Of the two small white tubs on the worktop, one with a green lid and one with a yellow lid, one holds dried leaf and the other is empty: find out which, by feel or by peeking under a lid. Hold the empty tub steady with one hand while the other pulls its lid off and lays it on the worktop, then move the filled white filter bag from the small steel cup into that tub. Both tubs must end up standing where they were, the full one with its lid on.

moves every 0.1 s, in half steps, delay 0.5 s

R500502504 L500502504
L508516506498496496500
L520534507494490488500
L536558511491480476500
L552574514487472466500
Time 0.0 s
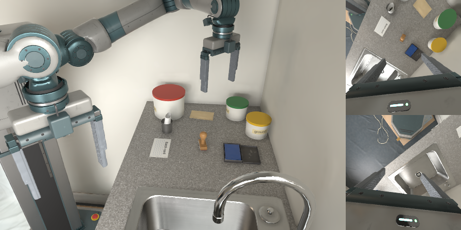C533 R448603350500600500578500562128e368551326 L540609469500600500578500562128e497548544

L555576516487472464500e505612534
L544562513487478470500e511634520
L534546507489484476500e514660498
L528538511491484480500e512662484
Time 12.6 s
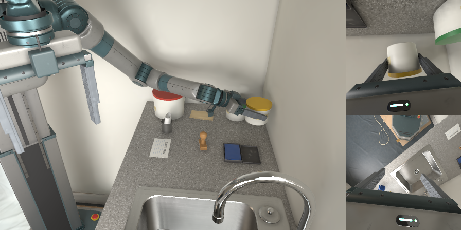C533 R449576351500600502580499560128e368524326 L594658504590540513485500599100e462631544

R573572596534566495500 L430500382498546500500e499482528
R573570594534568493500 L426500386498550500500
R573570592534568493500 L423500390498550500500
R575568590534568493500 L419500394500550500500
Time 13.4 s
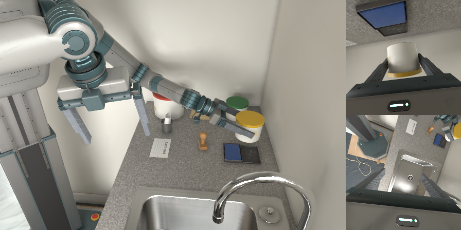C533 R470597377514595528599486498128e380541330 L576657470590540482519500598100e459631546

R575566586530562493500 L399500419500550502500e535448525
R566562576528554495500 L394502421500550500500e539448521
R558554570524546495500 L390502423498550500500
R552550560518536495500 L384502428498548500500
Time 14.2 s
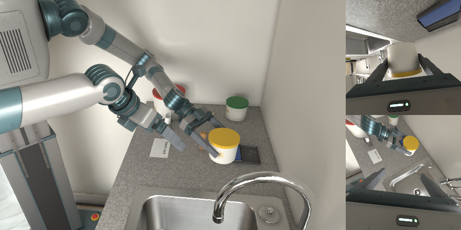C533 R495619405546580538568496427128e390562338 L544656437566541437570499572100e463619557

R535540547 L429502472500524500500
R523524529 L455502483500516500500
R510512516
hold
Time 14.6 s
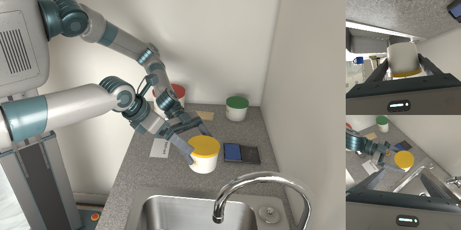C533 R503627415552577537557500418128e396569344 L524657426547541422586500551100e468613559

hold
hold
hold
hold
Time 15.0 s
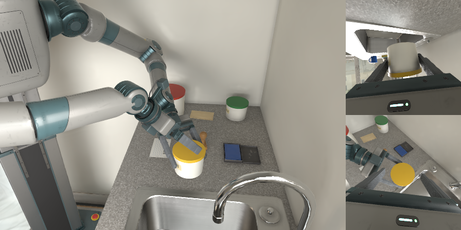C533 R509633422553577537557500418128e402572353 L513657421536541416592499539100e471610559

R498502504
R498504506
R498504506
hold
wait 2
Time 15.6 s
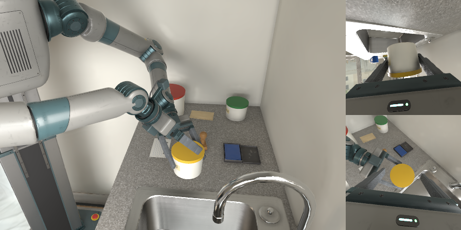C533 R509633422553577537557500418128e402573353 L513657420535541416592499538100e472609559

R504512506
R508526508
R512540512
R514546514
R516546512
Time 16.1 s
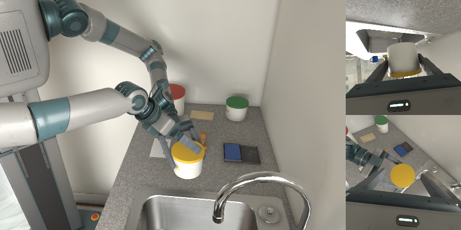C533 R509634422553577537557500418128e402573353 L513657420535541416592499538100e472609559

R514542512
R510534510
R508526508
R504518506
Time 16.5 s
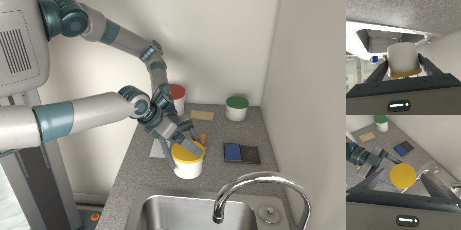C533 R510638423552577537557500418128e403575355 L513657420535541416592499538100e472609559

hold
hold
hold
R500502504500500500460
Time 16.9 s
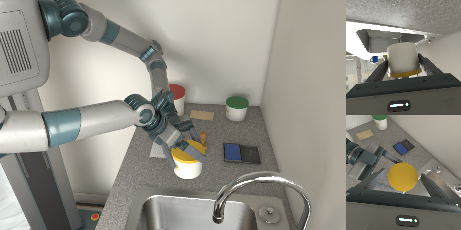C533 R513644425553577537557500418128e404580359 L513657420535541416592499538100e472609559

R500502504500500500460
R500502504500502500460
R500500504500502500490
R500500504500500500490
R500502504500500500490
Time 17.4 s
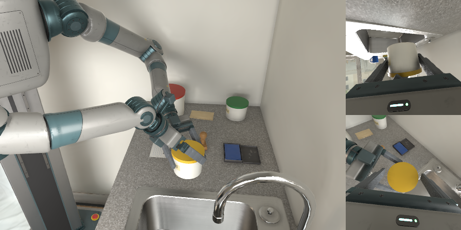C533 R513646425553577537557500418128e405581360 L513657420535541416592499538100e472609559

hold
hold
hold
hold
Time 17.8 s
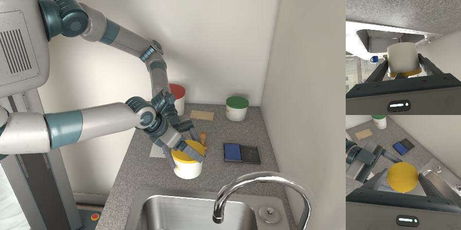C533 R513646425553577537557500418110e405581360 L513657420535541416593499538100e472609559

R500494504
R500486504
R500476504
R498470504
R498466502
R498462502
R500464502
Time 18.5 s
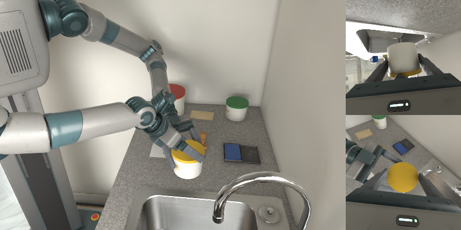C533 R513646425553577537557500418110e405581360 L513657420535541416592499538100e472609559

R500468502 L502500504
R500480504 L514500512500494500500
L531502519500488500500
L551502530500480500500
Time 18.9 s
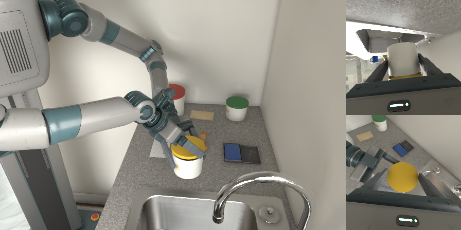C533 R513641425553577537557500418110e405578359 L513657420535541416592499538100e472609559

L567502538498474500500
L581502548498468500500e482522497
L588504551500464500500
L592504553500462500500
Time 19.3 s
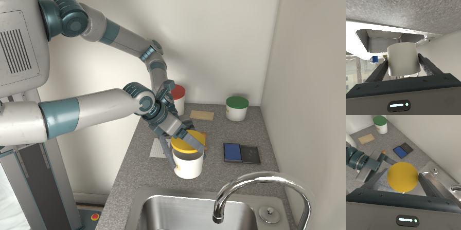C533 R513635425553577537557500418110e405574358 L513656421536541416592499539100e471609559

L590502551500462500500
L579502548500466500500
L565502542500472500500
L541502529
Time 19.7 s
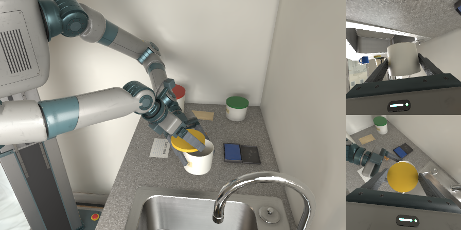C533 R513635425553577537557500418110e405574358 L524656426547541421586500551100e468612560

hold
hold
hold
hold
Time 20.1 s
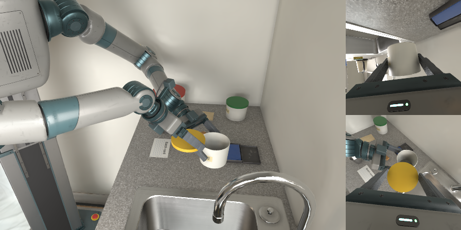C533 R513635425553577537557500418110e405574358 L539657434562541433573500568100e464618558

hold
L500502502
hold
L500502502
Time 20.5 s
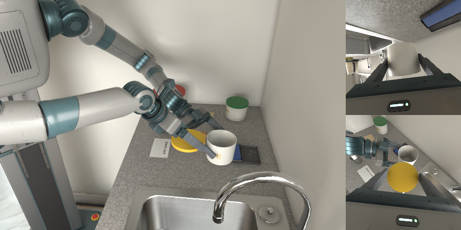C533 R513635425553577537557500418110e405574358 L544657438567541438568500573100e463620557

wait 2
L520502509500494500500
R498504504 L541502519500486500500
R496512508 L563502532500478500500
R492522514 L577502544500472500500e509520470
R489532522500502500500 L588502559500464500500e507524466
R485538528 L592502575500458500500e503530464
R481546533 L589502587500454500500e497534462
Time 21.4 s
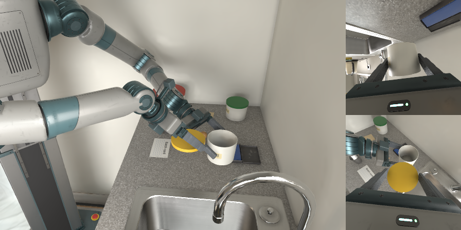C533 R513635425553577537557500418110e405574358 L546657438568541439567500574100e463620557

R479552535500502500500 L583504596500454500500e495536462
R475558539500504500500 L575504602500452498500e493534462
R473564543500504500500 L567504608500452498500e493532462
R471570547498504500500 L562504614500452498500
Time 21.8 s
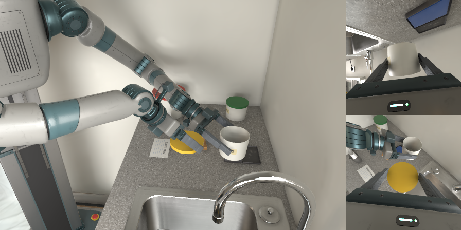C533 R512638427553577536556500417110e405576358 L559657445577541452553500585100e463623553

R471574549498504500500 L556504618500452500500
R471578547500506500500 L554504620500454500500
R475582543 L552506622500456500500e509516468
R479582535500504500500 L548506615500462500500e515504480
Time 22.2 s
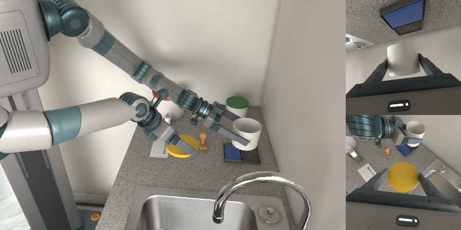C533 R508647432554576536555500416110e405581360 L573657461588541474528500596100e461629547

R483582529 L545510607500470500500
R487576522500502500500e493540522 L545522599
R490570516500502500500e495532520 L545540591
R494562510 L536562567
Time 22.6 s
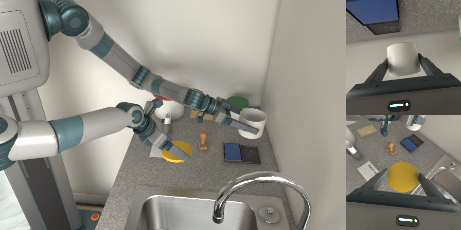C533 R504660440555577534553500415110e404590364 L583657481591541499502500600100e460633542

R496556508 L525576537
R498548504 L514578514
R498542502 L510570502
R498532502 L506556502
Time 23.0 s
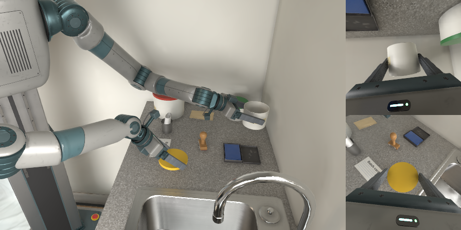C533 R501673444555577533551500414110e402599369 L591659499590541513486500599100e461634541

R498524502 L504542502e505508478
R500516504 L500528504e506502488
R500508504 L500514504e508498494
Le508498496
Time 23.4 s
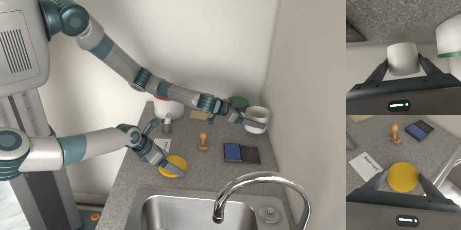C533 R500682445555577533551500414110e401605372 L596671505590541513485500599100e461635539

hold
hold
hold
R500502502
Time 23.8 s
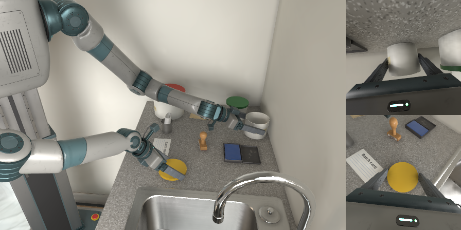C533 R500686445555577533551500414110e400607374 L596678505590541513485500599100e460637535

R500502500
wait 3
R500502504500500500516 L500504502500500500515
hold
hold
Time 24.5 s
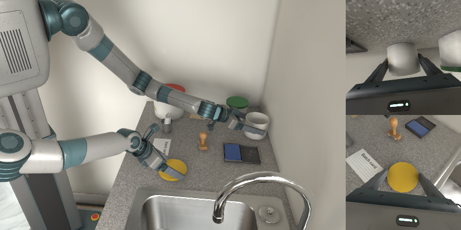C533 R500686445555577533551500414110e400607374 L596678505590541513486500599100e460637535

R500502502
R500498502 L498502504
R498484500 L486494502
R496464498 L468488499
R490442492 L446478496
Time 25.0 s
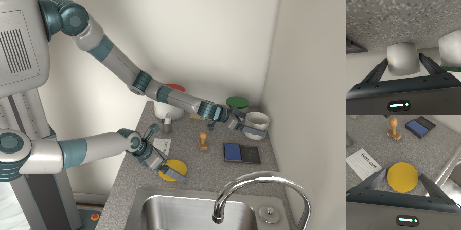C533 R500686445555576533551500414126e400607374 L596678505590541513486500599115e460637535

R483426480 L430472492500498500500e459504529
R473424455 L420466490500494500500e457508525
R462430425e471442405 L418464491500490502500
R453436407e459440395 L418462491498476506500
R451440401e453436395 L414462493496464510500
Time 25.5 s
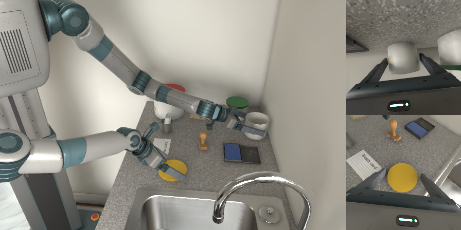C533 R500683445555576533551500414126e400606373 L594677504590541513486500599115e459638536

R453446405 L404458493494450514500
R457450415 L394454493493440518500
R464458431 L388452493491434518500
R472468447 L382454492489434518500
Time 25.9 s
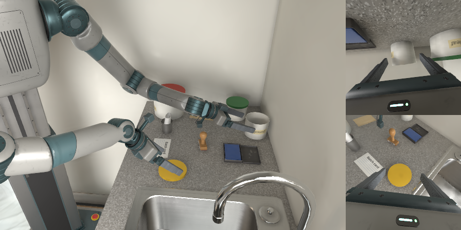C533 R496671437556576533551500414126e397599361 L581671503590541516483500599115e451639541

R483482469 L378460496486432516500e503542338
R492492486 L376466500484430516500e488540310
L372478506482430517500e472532293
L368486508482432515460e464518293
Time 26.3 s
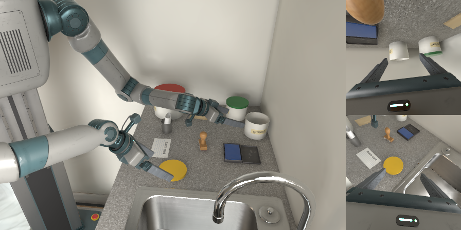C533 R488660420556576533551500414126e389590345 L565663501580548536459500591115e446646531

L366494514482434513460e458504303
L364502518482434511460e458490311
L365508522482434509500e459476321
L367514524482438507500e461466333
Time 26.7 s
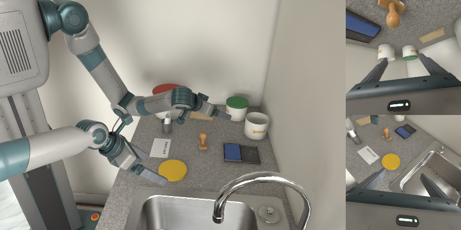C533 R484656413555576533551500414126e384586339 L545655500556559558427501569115e445654507

L377518526482456507500e454466361
L391520525486476504500e447478410
R500502504 L411518525490490504500e447498470
L433514522e456512515
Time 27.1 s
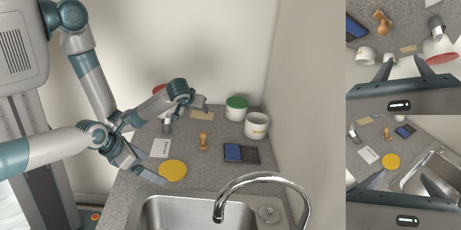C533 R484656413555576533551500414126e384586338 L522653502527569567407502536075e437656475

L461510517e475512525
hold
L494506504
hold
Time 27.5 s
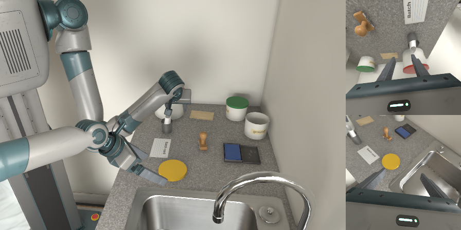C533 R484656413555576533551500414126e384586339 L501655505507577563400501509057e428652452

hold
hold
hold
R500502506 L502504506
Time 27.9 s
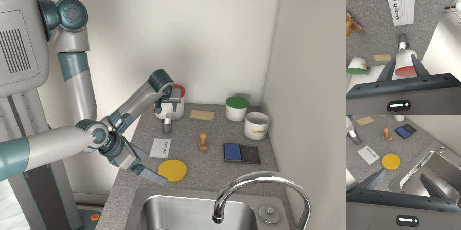C533 R484656413555576533551500414126e384586339 L492657508505579562400500508057e421654456

hold
hold
hold
L500516506
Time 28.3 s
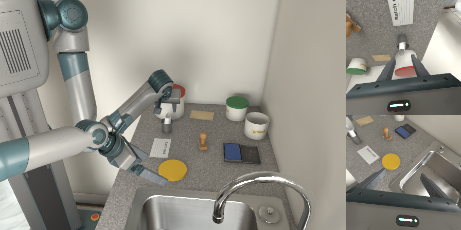C533 R484656413555576533551500414126e384586339 L492657508505579562400500508057e421654456

L500530512
L501544518e485510522
L503552520e483512529
L503550520e483510525
L503546518e484504514
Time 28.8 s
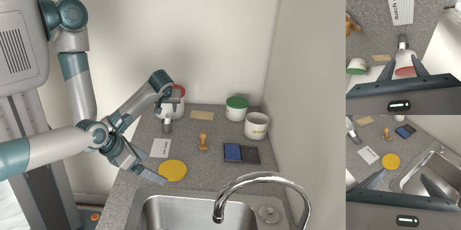C533 R484656413555576533551500414126e384586339 L492657508505579562400500508057e421654456

L500538514
L500530510
L500520508
hold
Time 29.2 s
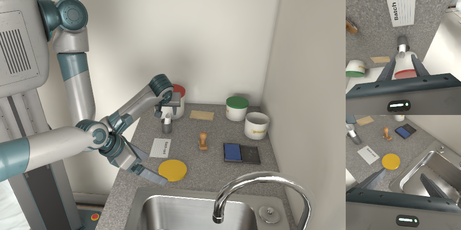C533 R484656413555576533551500414126e384586339 L492663510505578562400500507057e418656459

hold
hold
L500502502498500500460
L500502502498500500460
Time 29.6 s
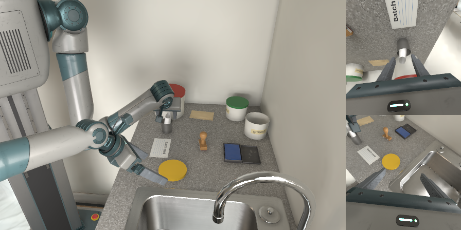C533 R484656413555576533551500414126e384586339 L492669512504578562400500507057e415657462

L500502502500500500460
L500502502500500500492
hold
L500504502500500500495
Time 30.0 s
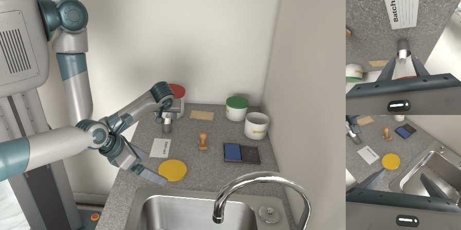C533 R484656413555576533551500414126e384586339 L493670513505579562400500508057e414657463

hold
hold
hold
hold
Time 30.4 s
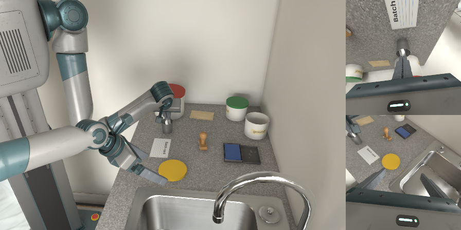C533 R484656413555576533551500414126e384586339 L492670513505579562400500508006e414657462

hold
hold
L502492504
L502480504
